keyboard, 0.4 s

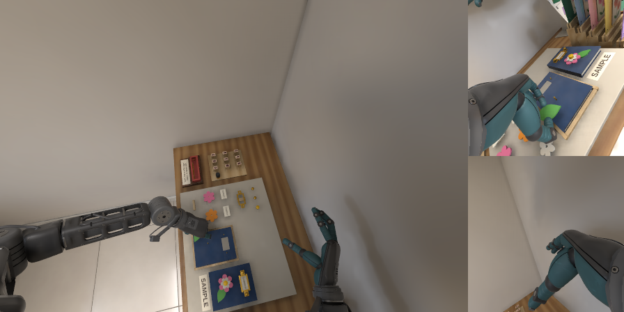R 185 558 96, -46 38 80, 66 -46 59, 96, tips 15 -12 123, 21 106 124, 4 106 125, -13 107 122. L -136 821 116, 0 100 -2, -97 1 23, 16, tips 17 -22 108, 18 -61 109, 6 -44 64, -11 -43 57. Base. Camera 901, 0 87 50, 100 0 0

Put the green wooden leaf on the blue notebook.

L> d16 f14 s46 e11 x15
